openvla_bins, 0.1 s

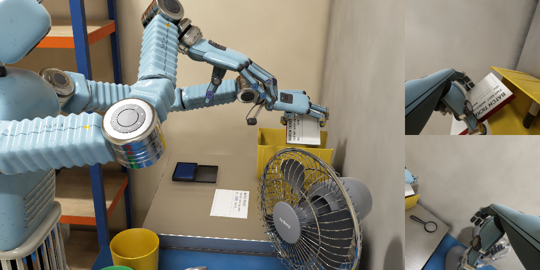R 80 -74 938, 0 92 40, 99 4 -10, 108, tips 16 23 126, 25 155 127, 7 155 127, -11 156 122, -28 156 103. L 327 -43 1376, 22 45 86, -97 1 24, 100, tips 16 -31 126, 26 -147 127, 7 -147 127, -10 -65 57, -22 -63 51. Camera 689, 0 -92 -40

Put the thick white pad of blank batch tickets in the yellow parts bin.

128 128 128 128 128 128 255 128 128 128 128 128 128 128 128 128 128 128 128 128 128 128 128 138 133 128 127 128 201 128 128 128 128 128 128 128 128 128 128 128 128 128 128 128
